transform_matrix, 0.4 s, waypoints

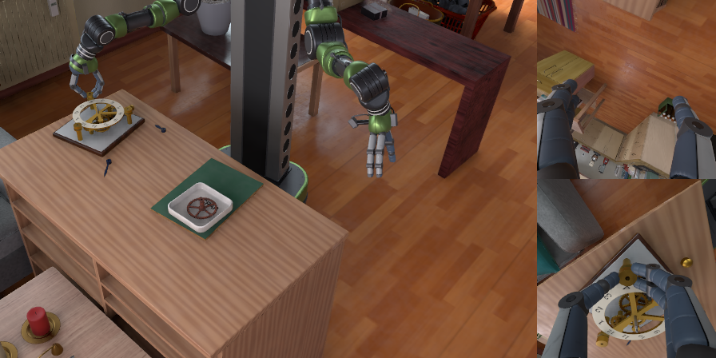R 480 -365 884, -1 1 -100, -77 64 1, 15, tips 0 -17 144, 12 15 146, -12 16 145. L 532 685 1057, 33 34 -88, -94 6 -33, 126, tips 0 75 145, 12 -74 147, -12 -74 147. Base. Camera 1762 930 2073, -67 -32 -67, -46 89 4
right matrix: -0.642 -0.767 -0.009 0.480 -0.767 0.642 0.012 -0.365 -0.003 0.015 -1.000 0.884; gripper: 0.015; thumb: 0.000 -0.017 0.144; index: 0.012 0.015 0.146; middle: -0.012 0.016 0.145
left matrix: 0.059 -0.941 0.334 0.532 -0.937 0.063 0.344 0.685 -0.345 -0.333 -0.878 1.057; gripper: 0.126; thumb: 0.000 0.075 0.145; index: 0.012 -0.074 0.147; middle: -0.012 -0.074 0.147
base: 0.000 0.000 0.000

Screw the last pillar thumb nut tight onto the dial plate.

right matrix: -0.996 0.088 0.002 0.478 0.088 0.996 0.004 -0.365 -0.001 0.004 -1.000 0.884; gripper: 0.001; thumb: 0.000 -0.003 0.138; index: 0.012 0.004 0.142; middle: -0.012 0.006 0.142
left matrix: 0.059 -0.940 0.335 0.532 -0.937 0.063 0.344 0.685 -0.345 -0.334 -0.877 1.057
base: 0.000 0.001 0.000
